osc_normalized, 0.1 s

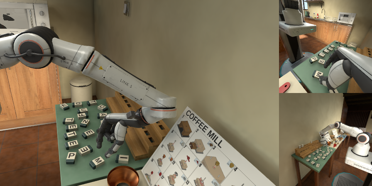R 560 -149 62, -45 -12 -89, -32 95 4, 20, tips 22 38 176, 22 96 178, 9 62 105, -14 57 93, -31 55 84. Base. Camera 424 -747 620, 36 81 -46, 93 -36 8

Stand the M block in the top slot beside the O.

[-0.008, -0.003, -0.025, 0.000, 0.001, 0.007, 0.71, 0.000, 0.000, 0.000, 0.000, 0.000, 0.000, 0.000, 0.000, 0.000, 0.000, 0.000, 0.000, 0.000, 0.000, 0.000, 0.000, 0.000, 0.000]
